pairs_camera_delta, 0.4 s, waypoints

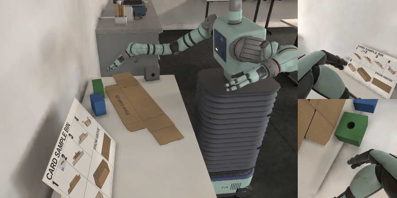R -251 -218 1608, -68 31 67, -46 53 -71, 81, tips 13 -10 103, 18 89 104, 3 90 105. L 288 -62 825, -75 26 61, 48 -42 77, 81, tips 13 10 103, 18 -89 104, 3 -89 105. Base. Camera 1511, -1 -85 -53

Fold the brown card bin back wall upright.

R: position x=+35 y=+39 z=+10 rotation rx=-4.7 ry=+4.4 rz=-15.9 thumb thumb_x=+0 thumb_y=+0 thumb_z=+0 index index_x=+0 index_y=+0 index_z=+0 middle middle_x=+0 middle_y=+0 middle_z=+0 | L: position x=+0 y=+0 z=+0 | base forward=+0 left=+0 turn_left=+0.0
